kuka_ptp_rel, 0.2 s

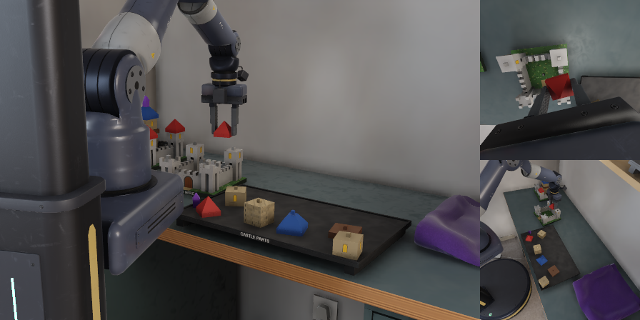R joints 5 58 60 0 62 -1, 634 -53 894, 0 0 -100, -7 -100 0, 43. Torso joints 527. Base. Camera -829 -439 1202, 94 22 -25, 23 -97 1

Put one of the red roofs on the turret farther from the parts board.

PTP_REL {A1 -3.58, A2 2.95, A3 -6.74, A4 0.25, A5 3.37, A6 7.59}
GRIP(33.0)
